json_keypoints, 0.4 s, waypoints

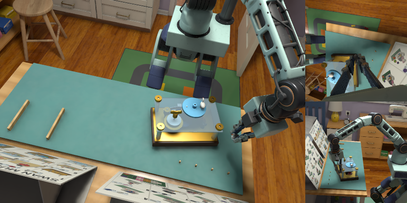R 536 204 136, -18 -9 -98, 87 44 -20, 15. Base. Camera 980 -31 772, -61 -7 -79, -22 97 9
{"arm": {"points": [557.7, 215.2, 253.2, 520.7, 196.2, 139.3, 551.1, 211.7, 132.1]}, "base": [0.0, 0.0, 0.000]}

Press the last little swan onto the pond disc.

{"arm": {"points": [541.4, 161.8, 296.0, 506.0, 160.7, 181.0, 525.5, 161.4, 176.7]}, "base": [-0.1, 0.0, 0.000]}
